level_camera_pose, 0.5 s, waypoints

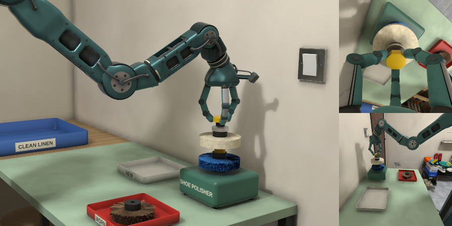R 148 245 1340, 0 100 0, -80 0 -60, 36, tips 0 -26 152, 24 14 152, -23 13 152. Base. Camera 479, 0 17 99, 100 -1 0
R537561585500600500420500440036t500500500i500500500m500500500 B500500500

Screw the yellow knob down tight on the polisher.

R537561585500600500449500414048t500493500i505503500m495503500
